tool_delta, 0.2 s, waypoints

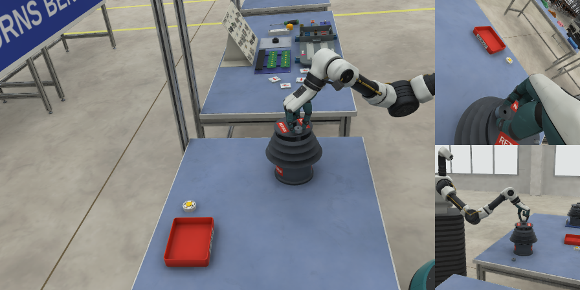R 178 698 1092, 0 100 1, -96 1 -27, 11, tips 15 28 125, 15 64 126, 7 44 63, -10 41 57, -22 41 52. Base. Camera 923, -7 56 83, 99 12 0

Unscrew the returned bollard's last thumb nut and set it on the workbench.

R500500500499501444489t501515496i502485495m500501499r500500500l500500500 B500500500
